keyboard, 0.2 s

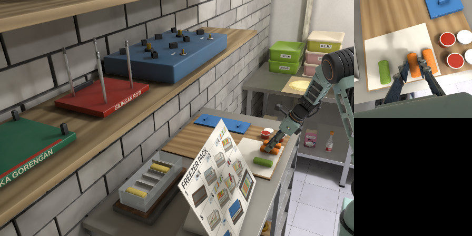R 386 777 1201, -43 87 24, 48 -1 88, 30. Base. Camera 825, -2 46 89, 100 5 0

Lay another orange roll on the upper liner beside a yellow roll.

> a1 r15 x29
